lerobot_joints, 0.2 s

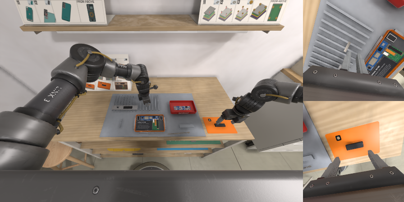R joints 98 66 -124 109 -64 -5 -50, 414 -472 80, 0 0 -100, 1 -100 0, 86. L joints 93 -1 -126 74 -51 12 -86, 572 35 62, 3 -8 -100, -96 -27 -1, 17. Torso joints 780. Base. Head 0 52. Camera 125 -1 669, 61 0 -79, 0 -100 0
{"right_j1.pos": 97.6, "right_j2.pos": 65.9, "right_j3.pos": -124.0, "right_j4.pos": 108.7, "right_j5.pos": -63.5, "right_j6.pos": -5.5, "right_j7.pos": -49.8, "right_grip.pos": 78, "left_j1.pos": 92.9, "left_j2.pos": -0.9, "left_j3.pos": -126.3, "left_j4.pos": 73.6, "left_j5.pos": -50.5, "left_j6.pos": 11.6, "left_j7.pos": -86.0, "left_grip.pos": 15, "t1.pos": 780.3, "forward.pos": 0.0, "left.pos": 0.0, "turn_left.pos": 0.0, "pan.pos": 0.0, "tilt.pos": 52.1}

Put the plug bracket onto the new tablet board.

{"right_j1.pos": 97.6, "right_j2.pos": 66.0, "right_j3.pos": -124.0, "right_j4.pos": 108.7, "right_j5.pos": -63.5, "right_j6.pos": -5.5, "right_j7.pos": -49.9, "right_grip.pos": 78, "left_j1.pos": 92.9, "left_j2.pos": -0.2, "left_j3.pos": -127.2, "left_j4.pos": 68.8, "left_j5.pos": -49.7, "left_j6.pos": 16.0, "left_j7.pos": -103.5, "left_grip.pos": 15, "t1.pos": 780.3, "forward.pos": 0.0, "left.pos": 0.0, "turn_left.pos": 0.0, "pan.pos": 0.0, "tilt.pos": 52.0}
